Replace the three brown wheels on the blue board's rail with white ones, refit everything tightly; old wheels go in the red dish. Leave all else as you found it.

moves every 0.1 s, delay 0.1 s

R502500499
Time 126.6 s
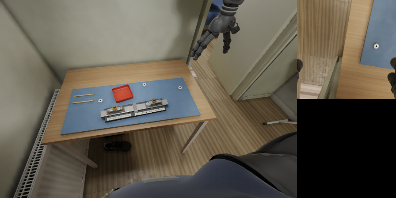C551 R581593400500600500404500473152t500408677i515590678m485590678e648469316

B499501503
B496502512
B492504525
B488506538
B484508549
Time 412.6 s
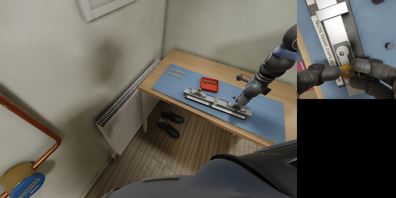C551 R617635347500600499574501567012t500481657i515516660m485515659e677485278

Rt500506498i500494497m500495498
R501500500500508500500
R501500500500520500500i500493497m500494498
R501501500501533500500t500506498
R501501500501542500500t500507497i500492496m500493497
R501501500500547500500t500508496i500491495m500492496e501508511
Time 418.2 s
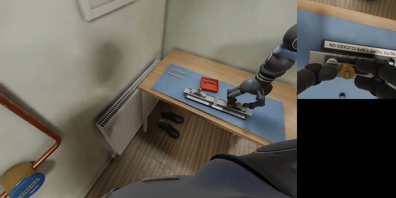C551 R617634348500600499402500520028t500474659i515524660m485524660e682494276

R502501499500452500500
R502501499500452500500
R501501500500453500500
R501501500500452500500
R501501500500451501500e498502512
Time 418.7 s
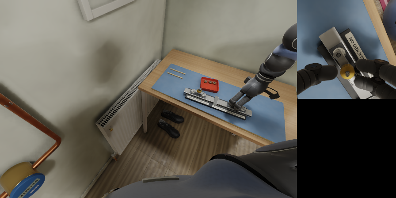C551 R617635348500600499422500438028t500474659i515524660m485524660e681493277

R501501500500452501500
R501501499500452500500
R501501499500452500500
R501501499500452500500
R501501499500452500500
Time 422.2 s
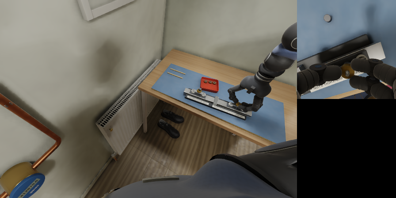C551 R617635348500600500546500411012t500481658i515516660m485516660e680490277

R502501499500549500500
R502501499500548500500
R502501499500548500500
R502501499500548500500e502510510
R502501499501549500500
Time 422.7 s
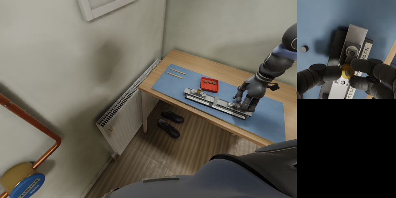C551 R617635348500600499451499413012t500481658i515516660m485516660e681492277

R502501499501548500500
R502501499500548500500
R502501499500548500500
R502501499500548500500
R502501498500548500500e502510511
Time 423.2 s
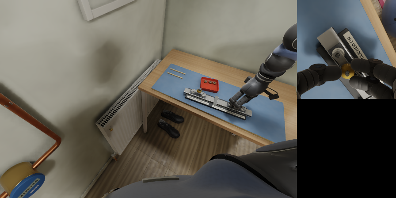C551 R617635348500600500403500474012t500481658i515516660m485516660e682494276

R502501498500548500500
R502501498500547500500
R502501498500547500500
R501501498500548500500
R501501499500548500500
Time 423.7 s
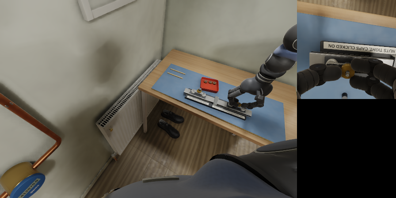C551 R617635347500600500424500565013t500481658i515516660m485516660e683496275

R501501499500548500500e502511511
R501501499500548500500
R501501499500548500500
R501501499500548500500
R501501499500545500500t500503499i500497498m500497498
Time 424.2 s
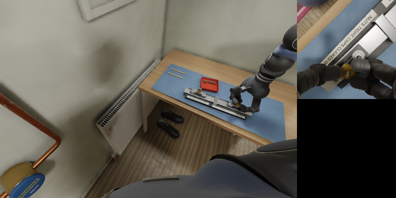C551 R617635347500600499503501600013t500481658i515516660m485516660e684498275

R501501499500538500500t500501500i500499500m500499500
R502501499500528500500t500499500i500501500m500501500
R502501499500514500500t500497500i500503500m500502500
Rt500496500i500506500m500503500
Rt500494500i500508500m500506499
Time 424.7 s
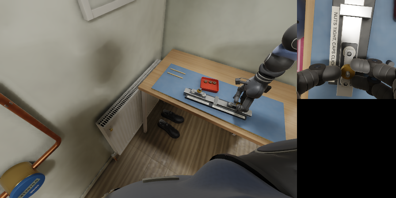C551 R617635347500600499543501590018t500478659i515518660m485519661e684499275

Rt500496500
Rm500504500
R502501499501495500500
R502502499500485500500
R502501499500473500500
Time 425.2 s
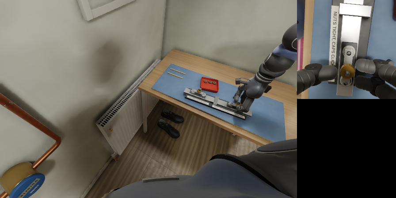C551 R617635347500600500538500592027t500474658i515524660m485524660e684499275

R502501499500463500500e499503512
R502501499500456501500
R502501499500453501500
R502501499500452500500
R502501499500452500500
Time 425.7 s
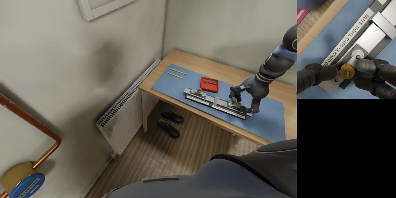C551 R617635347500600500457500590027t500474659i515524660m485524660e683497275

R502502499500453500500
R503501499500452500500
R502501500500453500500t500505500i500497500m500496500
R502501500500459500500t500507500i500495500m500495500
R502501500500469500500i500495500m500495500
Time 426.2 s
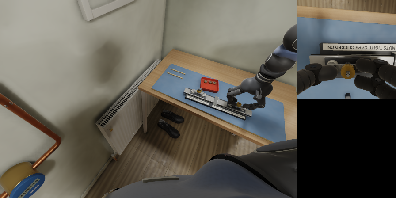C551 R617635347500600499406500535024t500477659i515523660m485523660e683495276

R502501499500482500500i500495500m500495500
Rt500497500i500495500m500495500
R501501499t500497500i500495500m500495500
Ri500495500m500500499
R502501499500501500500t500502499i500500499m500499499
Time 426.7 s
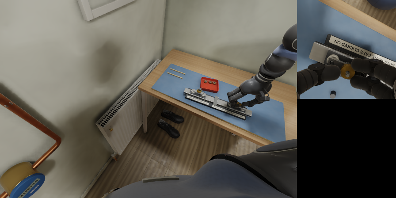C551 R617635347500600499401500513016t500478659i515516660m485516661e683495276

R502501499500508500500t500504498i500499498m500498498
R502501499500518500500t500506498i500498498m500496499
R502501499500528501500t500503499i500498499m500497499e501507509
R502501499500535500500t500503499i500498499m500496499
R502501499500533500500i500498499m500495498
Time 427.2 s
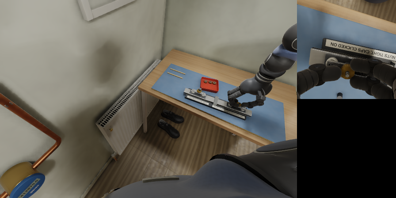C551 R617635347500600499409500542013t500481658i515514660m485518660e683495276

R502501500501526500500t500503499m500494497
R502501500501515500500
R502501500500506500500t500503499i500498500m500493497
hold
Rm500492497
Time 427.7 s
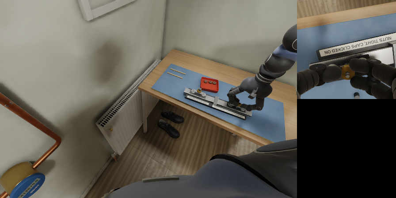C551 R617635347500600499428501569011t500481657i515513659m485517661e683496276

R503501500500501500500t500505498i500498499m500491496
R503501500501508500500t500510495i500494497m500487493
R503501500501517500500t500516491i500488493m500482489
R503501500500527500500t500517491
R502501500500534500500i500487493m500481489
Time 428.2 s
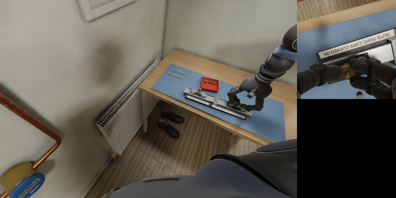C551 R617635347500600499440501580010t500482657i515513659m485517661e683497275

R502501500501538500500t500517491
R502501500501538500500
R503501500500533500500
R503501500500525500500i500490494m500480488
R504501500501515500500i500492496
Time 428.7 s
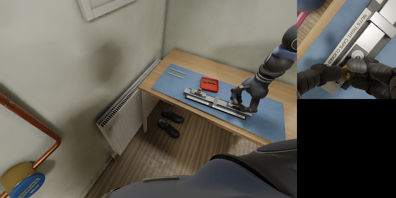C551 R616635347500600499501501600007t500483658i515509658m485517661e684499276

R504501499501506500500
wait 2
Rt500509495i500496498m500488493
Rt500501500i500499500m500498500
Rt500499500i500501500m500501500
Rt500497500i500503500m500502500
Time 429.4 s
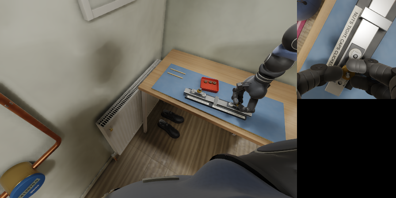C551 R617634347500600499505501600009t500482658i515509658m485518662e684498275

Rt500496500i500505500m500503500
Rt500493501i500512501m500506499
Rt500493500i500517502m500507498
R504501500t500496500i500519503m500504498
Rt500499500i500518504m500501499
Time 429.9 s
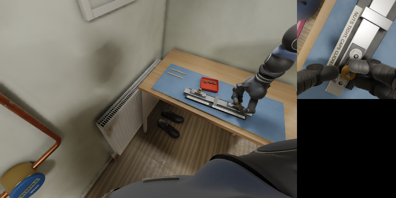C551 R617635347500600499506501600024t500474658i515518657m485525660e684498275

Ri500504502m500499500
R501498499t500504501i500497501m500495500
R501493499
R501487499i500495500e497497507
R502479500i500495500
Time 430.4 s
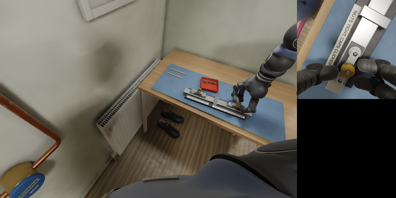C551 R617632347500600500506500600023t500478659i515524660m485521660e683496274

R505477505t500502498i500497499m500498499
R511482515t500500499i500498500m500500501
R517496526t500502498i500497499m500497499
R524511537t500499501i500499501m500500501
R525523541i500499500
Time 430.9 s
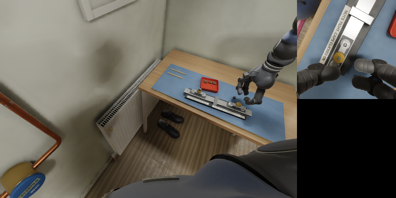C551 R622625356500600499506501600018t500479657i515520660m485519660e683496276

R522530535t500499501
R517530524m500501500
R510522512
R504513503
R501505499
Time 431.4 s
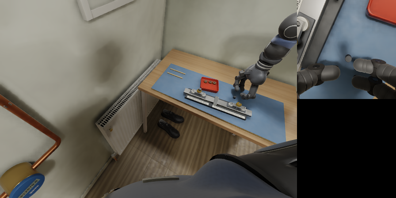C551 R629638369500600499506501600019t500478659i515520660m485520660e684506284

R501502498
hold
hold
R502508500
R502513500
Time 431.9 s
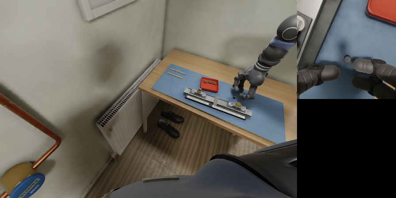C551 R630638370500600499506501600019t500478659i515520660m485520660e685507285

R501517499
R501517499501501501500
R502515499
R502512499
R501509498
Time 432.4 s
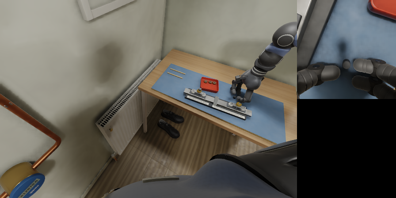C551 R630646370499600500507500600019t500478659i515520660m485520660e686512287

R501505499
hold
hold
Rt500504500i500496500m500496500
Rt500505500i500495500m500495500
Rt500505500i500495500m500495500
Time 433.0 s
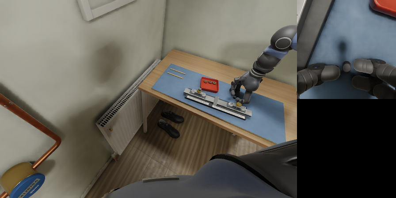C551 R630648370499600500507500600014t500481659i515517660m485518660e686513287

Rt500504500i500495500m500495500
Rt500503500i500495500m500495500
Rt500498500i500501500m500495500
Ri500501500m500495500
Rm500495500
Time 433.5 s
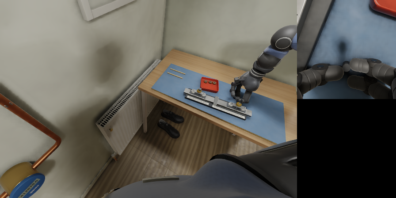C551 R630648370499600500507500600008t500483659i515515660m485511660e686513287

Rt500503499i500497499m500500499
Rt500505498i500496498m500500498
Rt500504500i500496500m500498500
Rt500501500i500499499m500498500
Rt500502499i500497499m500497500
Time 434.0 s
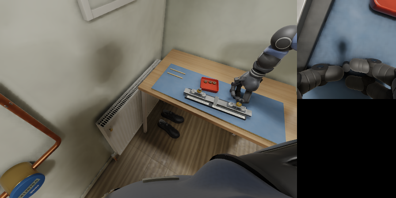C551 R630648370499600500507500600004t500484659i515514661m485508659e686513287

hold
Rt500503498i500496498m500498499
Rt500503499
hold
R501498498
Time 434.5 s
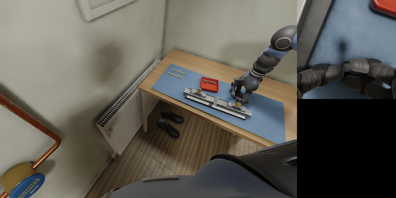C551 R630648370499600500507500600003t500485658i515514660m485505659e686513287

R501494498
R501488499e498502507
R501480499
R501472497
R498467491
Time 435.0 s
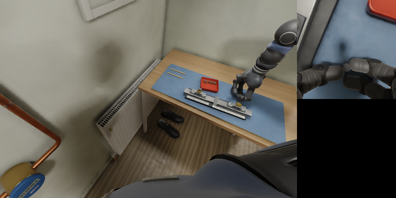C551 R629639369499600500507500600003t500485659i515514660m485505659e685506284

R494465483
R488470472
R485478464
R484488462
R486495465
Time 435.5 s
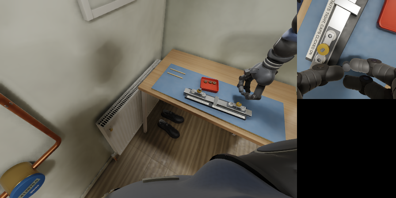C551 R622624354500600501507499600003t500485659i515514660m485505659e682493272

R490500474
R494501484
R498502492
hold
hold
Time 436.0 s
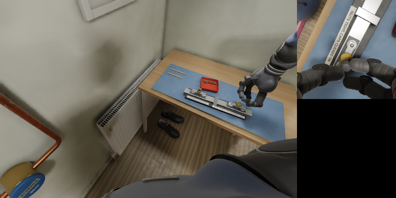C551 R619624348500600500507500600003t500485659i515514660m485505659e682491268

hold
R501507499499499500500
R501513499
R501516499
R502514499
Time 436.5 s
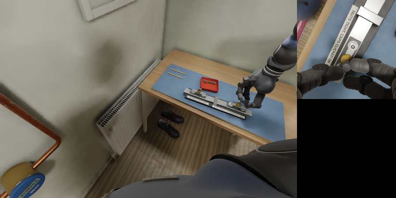C551 R619629347500600499506501600003t500485659i515514660m485505659e683494271

R502510499
R501506499
R501503499
R502502499
hold
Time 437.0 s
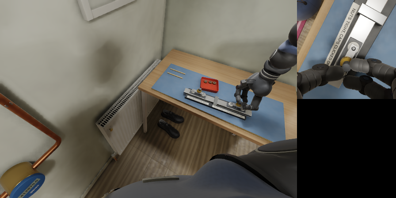C551 R619631348500600499506501600003t500485659i515514660m485505659e683495272

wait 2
Rt500502499i500497499
R502502499t500501500i500499500
Rt500499500i500501500m500501500
Rt500498500i500502500m500503500
R501501499t500496500i500504500m500504500
Rt500495500i500505500m500505500
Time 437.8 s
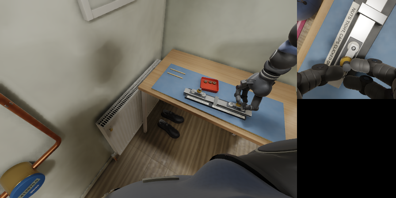C551 R619631348500600499506501600006t500483659i515516661m485507659e683495272

Rt500492500i500508500m500514501
Rt500495500i500504500
Rm500510501
hold
hold
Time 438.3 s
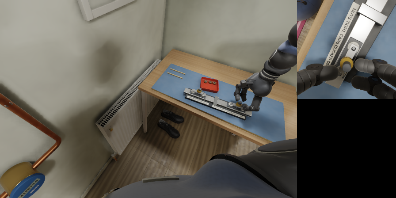C551 R619631348500600499506501600023t500476659i515522661m485521660e683495272

hold
hold
R502499499
R502497499
R501494500
R500492502
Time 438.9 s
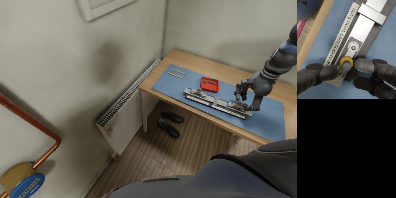C551 R619629348500600499506501600024t500476659i515522661m485522660e683494271

R499494506
R499498510
R499502511
R499505510e501514524
R499506506
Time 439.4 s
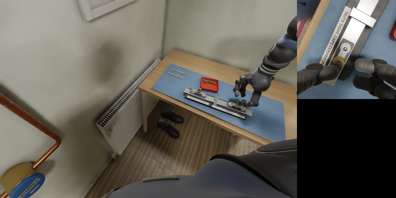C551 R617629353500600499506501600024t500476659i515522661m485522660e683497275

R500507501
R501508499
R502510498t500500501
R502513498t500499502
R502515499t500499503
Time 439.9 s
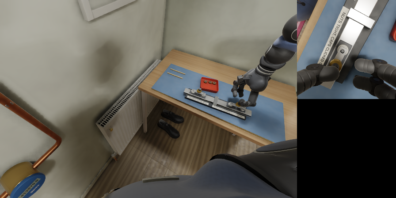C551 R618631353500600498506502600022t500478654i515522661m485522660e684498278

R502515499t500498505
R502515500t500498507
R502515500t500497509
Rt500496510
Rt500496511
Rt500495512
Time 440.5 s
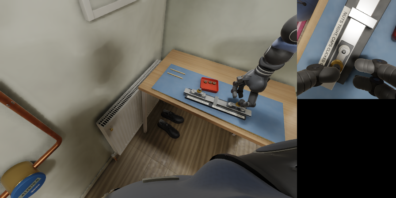C551 R618631353500600497506503600021t500479653i515522661m485522660e684499279

Rt500488512i500506499m500506500
R502511501t500485512m500507500
R502504500t500483512
R501491498t500483512
R501477496t500484510
